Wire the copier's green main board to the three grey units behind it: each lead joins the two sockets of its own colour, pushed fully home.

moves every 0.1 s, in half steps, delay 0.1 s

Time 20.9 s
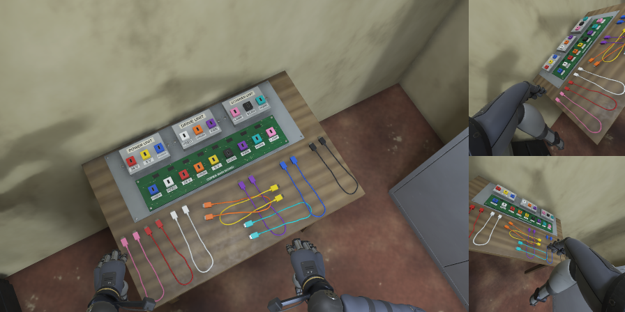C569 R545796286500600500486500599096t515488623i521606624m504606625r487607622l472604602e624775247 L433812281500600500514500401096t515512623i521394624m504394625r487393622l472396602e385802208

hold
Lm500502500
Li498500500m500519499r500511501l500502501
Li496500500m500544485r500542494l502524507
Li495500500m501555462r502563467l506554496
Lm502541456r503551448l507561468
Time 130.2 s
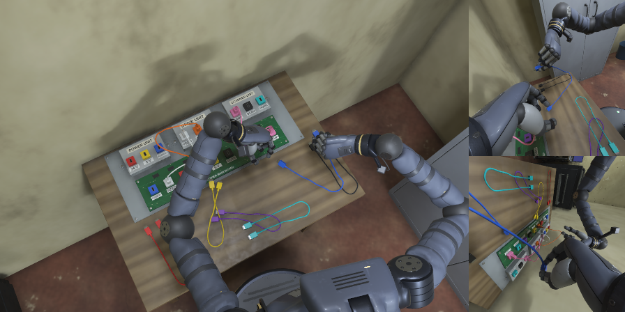C569 R572816388459555573417510446004t515534624i516560625m506545563r490542556l478542550e671818330 L528815369519592466414499449016t515475625i515432626m506456574r490460566l478461560e467811314

R514418502505496498500 L517500506
R504418500504496500500 L518500504
R493416497505498502500 L518500504
R479418493505498504500 L517500506
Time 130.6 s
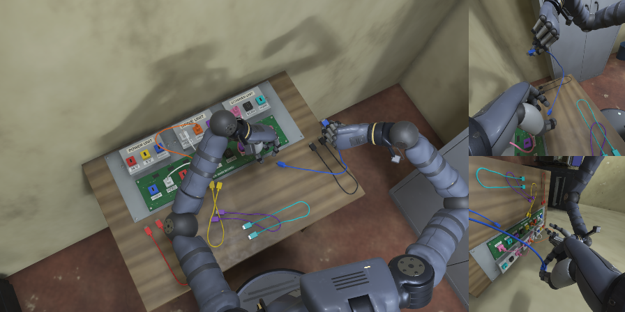C569 R574797389457552574418512444004t515534624i516560625m506545563r490542556l478542550e670812335 L532815371519592466414499449016t515475625i515432626m506456574r490460566l478461560e470811316

R467418490504500506500 L517500506e504490506
R457418488502502505500 L517500506e498486504
R448416483502502505500 L515500505e500486504
R441416480501502507500 L518498504e501488503
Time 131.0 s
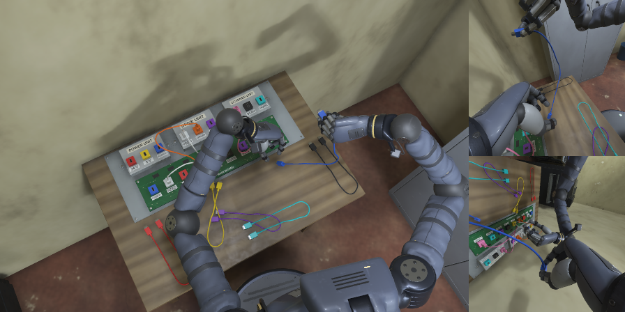C569 R567779386455549575418510444004t515534624i516560625m506545563r490542556l478542550e661805345 L536815372519592466414499449016t515475625i515432626m506456574r490460566l478461560e471809317

R439416479501502507500 L518500504
R441416480501502507500 L517500506
R445414482501502507500 L517500506
R448412483501502507500r500501500 L518500504
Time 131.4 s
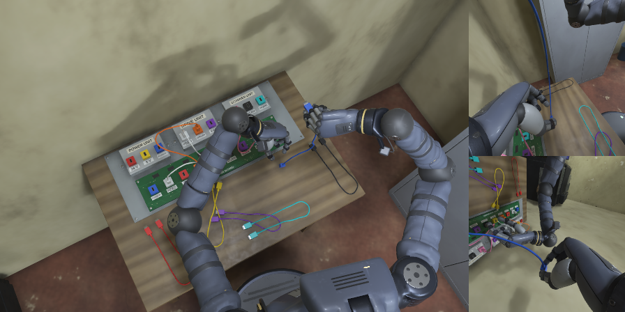C569 R553760382454546576416506446004t515534624i516560625m506545563r490542556l478542550e647794355 L540815373519592466414499449016t515475625i515432626m506456574r490460566l478461560e473807318

R456412485500502509500 L518500504
R464414488499504506500 L517498506
R475420491499504506500 L517498506
R484430493501502507500 L516500503
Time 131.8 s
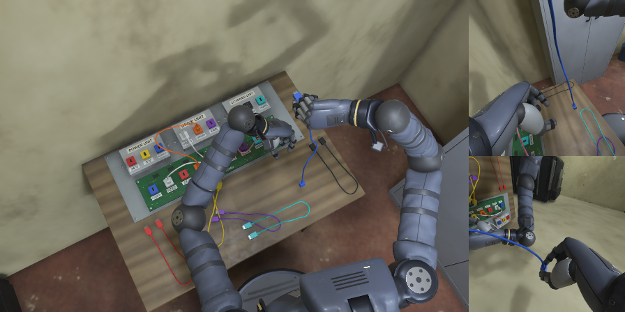C569 R544740379454544577415502448004t515534624i516560625m506545563r490543556l478542550e634780359 L544815374519592466414499449016t515475625i515432626m506456574r490460566l478461560e475806320

R493450497 L510500502
R498468499 L505500502
R500484500 L504500502
hold
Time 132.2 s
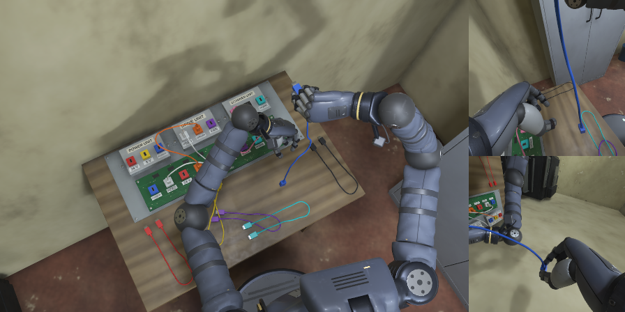C569 R542730378453543577415500448004t515534624i516560625m506545563r490543556l478542550e629772359 L546815375519592466414499449016t515475625i515432626m506456574r490460566l478461560e477806321

hold
hold
hold
hold
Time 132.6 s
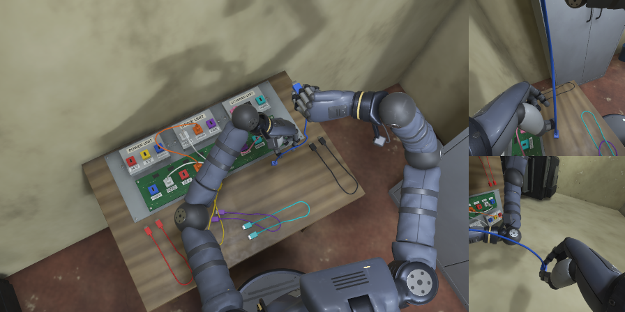C569 R542730379453543577415500448004t515534624i516560625m506545563r490543556l478542550e628771359 L546815375519592466414499449016t515475625i515432626m506456574r490460566l478461560e477806321

hold
hold
hold
hold
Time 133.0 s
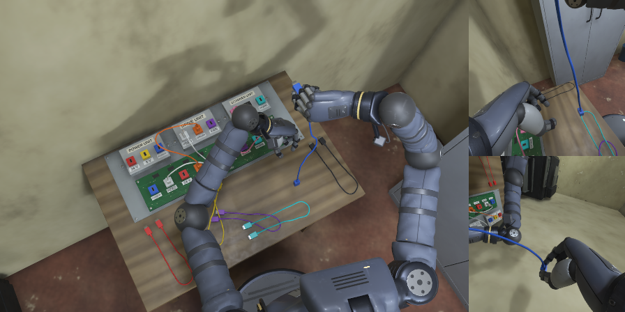C569 R542730379453543577415500448004t515534624i516560625m506545563r490543556l478542550e629771359 L546815375519592466414499449016t515475625i515432626m506456574r490460566l478461560e477806321

hold
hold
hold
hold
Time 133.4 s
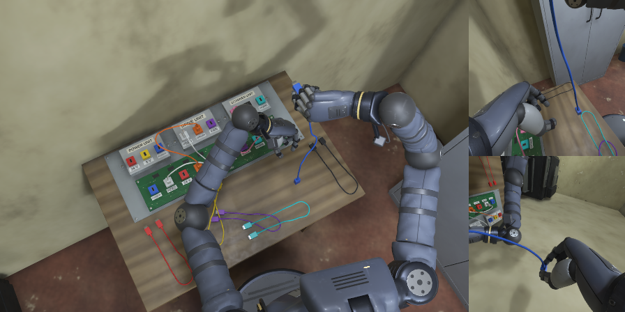C569 R542730379453543577415500448004t515534624i516560625m506545563r490543556l478542550e629771359 L546815375519592466414499449016t515475625i515432626m506456574r490460566l478461560e477806321

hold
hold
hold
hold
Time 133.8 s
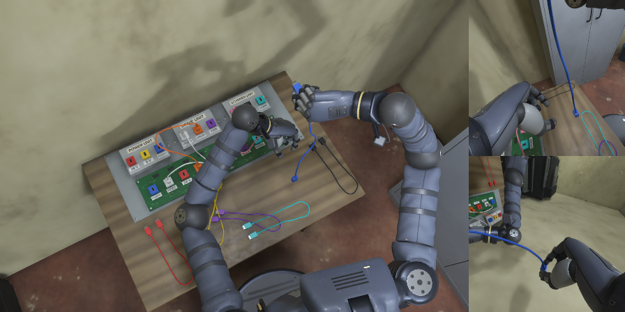C569 R542730379453543577415500448004t515534624i516560625m506545563r490543556l478542550e629771359 L546815375519592466414499449016t515475625i515432626m506456574r490460566l478461560e477806321

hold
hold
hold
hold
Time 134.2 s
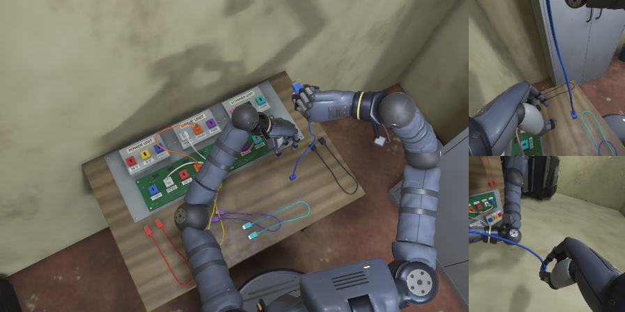C569 R542730379453543577415500448004t515534624i516560625m506545563r490543556l478542550e629771359 L546815375519592466414499449016t515475625i515432626m506456574r490460566l478461560e477806321

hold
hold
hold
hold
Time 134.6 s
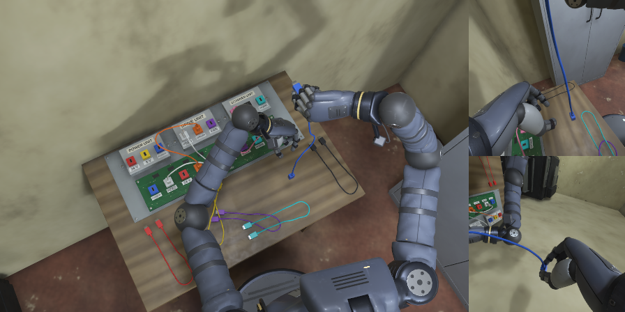C569 R542730379453543577415500448004t515534624i516560625m506545563r490543556l478542550e629771359 L546815375519592466414499449016t515475625i515432626m506456574r490460566l478461560e477806321

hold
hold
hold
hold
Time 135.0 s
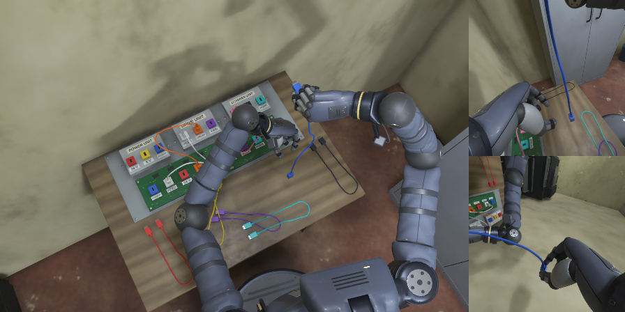C569 R542730379453543577415500448004t515534624i516560625m506545563r490543556l478542550e629771359 L546815375519592466414499449016t515475625i515432626m506456574r490460566l478461560e477806321

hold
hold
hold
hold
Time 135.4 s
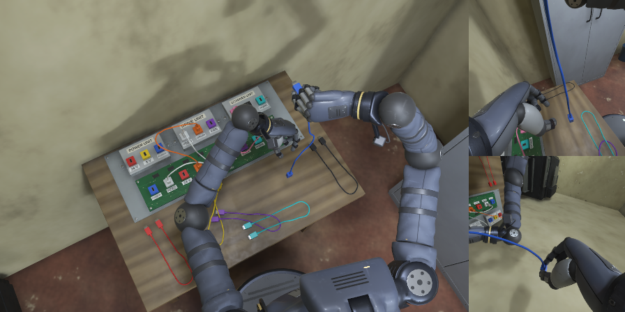C569 R542730379453543577415500448004t515534624i516560625m506545563r490543556l478542550e629771359 L546815375519592466414499449016t515475625i515432626m506456574r490460566l478461560e477806321

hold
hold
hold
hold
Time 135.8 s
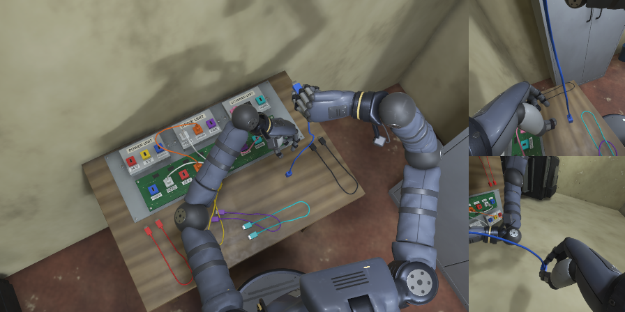C569 R542730379453543577415500448004t515534624i516560625m506545563r490543556l478542550e629771359 L546815375519592466414499449016t515475625i515432626m506456574r490460566l478461560e477806321

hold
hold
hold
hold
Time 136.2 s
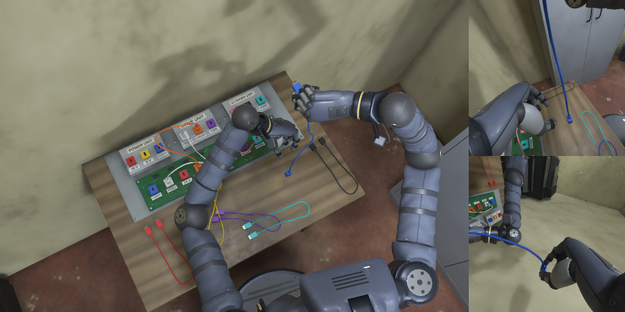C569 R542730379453543577415500448004t515534624i516560625m506545563r490543556l478542550e629771359 L546815375519592466414499449016t515475625i515432626m506456574r490460566l478461560e477806321

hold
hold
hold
L501508492500502500500
L506518483501506503500
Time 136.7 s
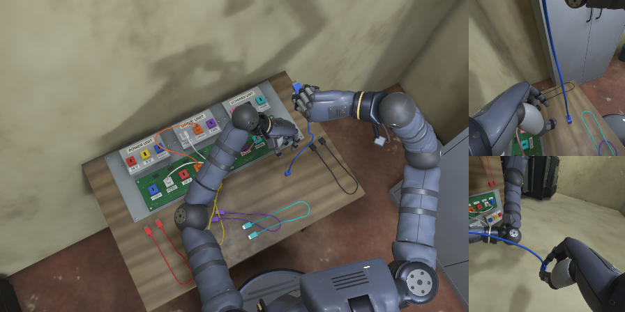C569 R542730379453543577415500448004t515534624i516560625m506545563r490543556l478542550e629771359 L546815375519592466414499449016t515475625i515432626m506456574r490460566l478461560e477806321

L509528475501512503500
L509532471501514503500
L508530473501514503500
L506520481499510502500
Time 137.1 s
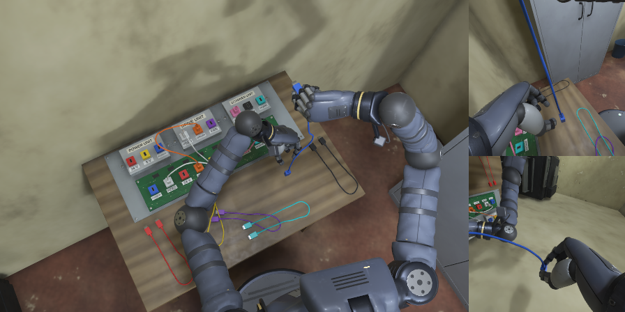C569 R542730379453543577415500448004t515534624i516560625m506545563r490543556l478542550e629771359 L547820370515593466411498455016t515475625i515432626m506456574r490460566l478461560e477810319

L504510491
hold
hold
hold
hold
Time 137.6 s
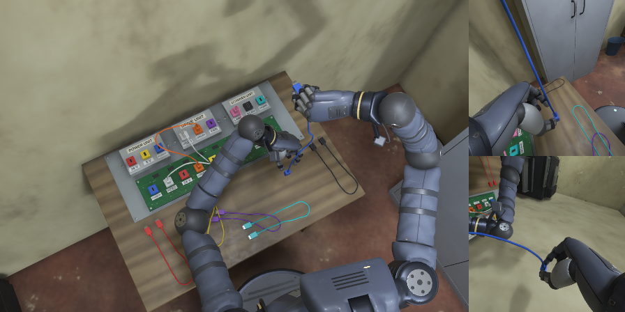C569 R542730379453543577415500448004t515534624i516560625m506545563r490543556l478542550e629771359 L548823367513593465409497459016t515475625i515432626m506456574r490460566l478461560e477812319

L499508497
L499518493
L498528490503500499500
L500532489
L502528490
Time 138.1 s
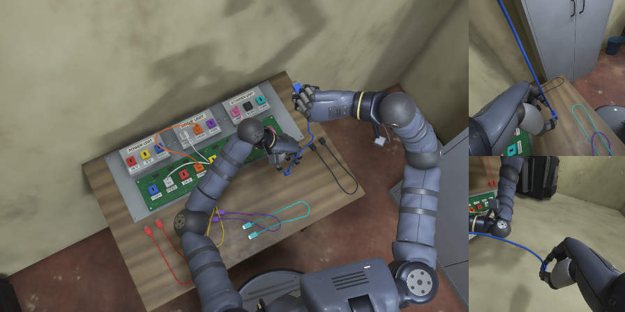C569 R543730379453543577415500448004t515534624i516560625m506545563r490543556l478542550e629771359 L548827366513593465409498459016t515475625i515432626m506456574r490460566l478461560e476814317

L501520492
hold
hold
Lt500495500i500505500
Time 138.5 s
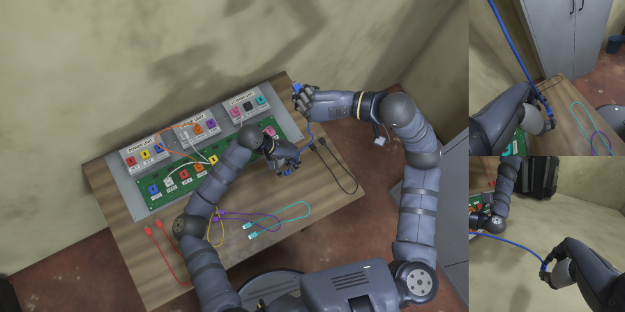C569 R542730379453543577415500448004t515534624i516560625m506545563r490543556l478542550e629771359 L548832365513593466409498459016t515475625i515432626m506456574r490460566l478461560e475818316

Lt500494500i500506500
Lt500494500i501506500
Lt500495500i501506500
Lt500495500i501506500
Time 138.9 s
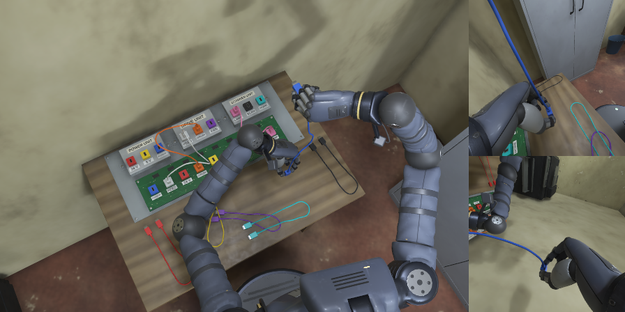C569 R542730379453543577415500448004t515534624i516560625m506545563r490543556l478542550e629771359 L548831365513593466409498459008t515470625i515437626m506456574r490460566l478461560e475818316

Lt500499499i500502499
Lt501486495i502514494m500500498r500500499l500499499
Lt503473489i505526488m500500497r500500497l501500497
Lt504464483i506533482m500500497l501499497
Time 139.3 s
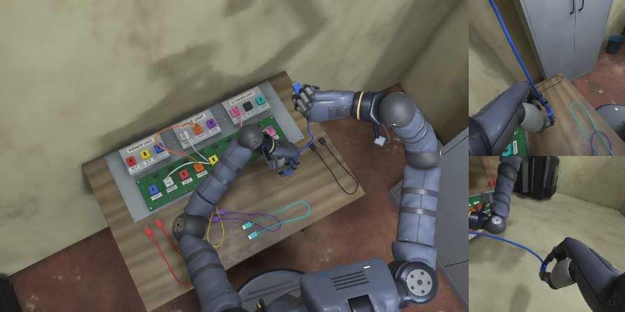C569 R542730379453543577415500448004t515534624i516560625m506545563r490543556l478542550e629771359 L548831365513593466409498459005t515468624i516440625m506456574r490460566l478461559e475818316

Lm500500497r500500497
Lm500500497r500500497l501500498
Lm500500497l500500498
Lm500500497r500500497l500500498
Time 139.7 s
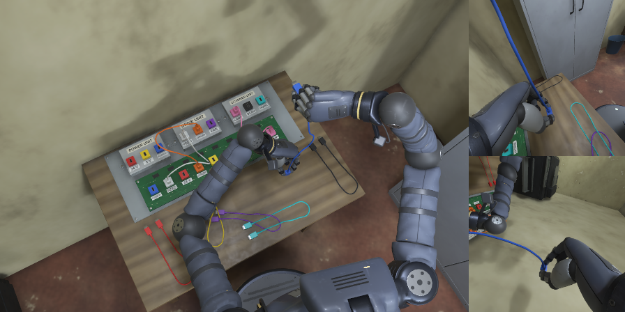C569 R542730379453543577415500448004t515534624i516560625m506545563r490543556l478542550e629771359 L548831365513593466409498459003t515466624i517441625m506456570r490460562l479460556e475818316

hold
Lt506466483m500500497r500499497l500499498 B500500508
B500500523
R496500498 Lt507466484m500500497r500499498l500499498 B500500540
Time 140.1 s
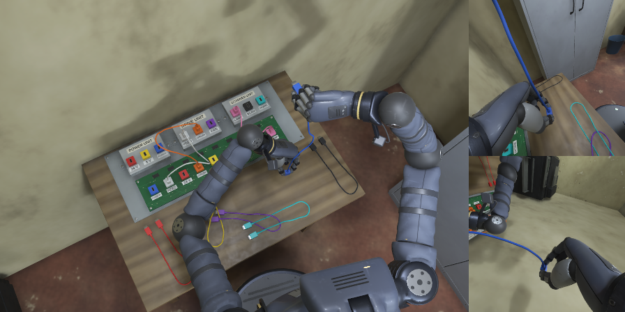C569 R542730378453543577415500447004t515534624i516560625m506545563r490543556l478542550e628771359 L547831365513593466409498459002t514466624i517441625m506456567r490460559l479460554e475818315

L494500499 B500500552
R490500498 L494500499500498500500m500499498r500499499l500499498 B500500561
L496500498 B500500566
B500500568
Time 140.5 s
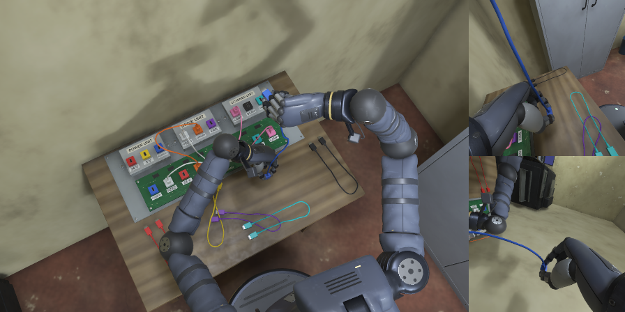C569 R521730373441543569424500435004t515534624i516560625m506545563r490543556l478542550e610771367 L529831361518593468416498445003t514466624i517441625m506455564r490459557l478459552e465817301

Lm500500499r499499499 B500500565
B500500557
B500500546
B500500533
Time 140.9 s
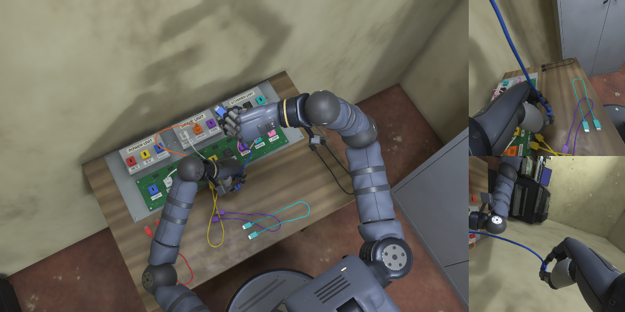C569 R497730362429543556438500421004t515534624i516560625m506545563r490543556l478542550e585771373 L507832351524593473429498429003t514466624i517441625m506455563r490458556l478458551e456818279

R506500501 B500500518
L505500502
R505498502 Lt508466483
hold
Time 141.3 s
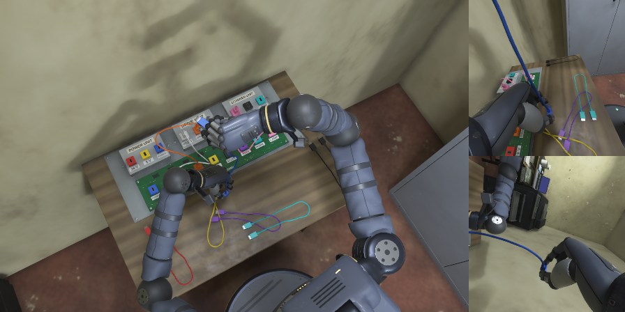C569 R490730357426543551443500418004t515534624i516560625m506545563r490543556l478542550e576771374 L500831347526593474434498425003t514466624i517441625m506455562r489458556l478458551e454818272

R500500500
hold
R500500500
hold
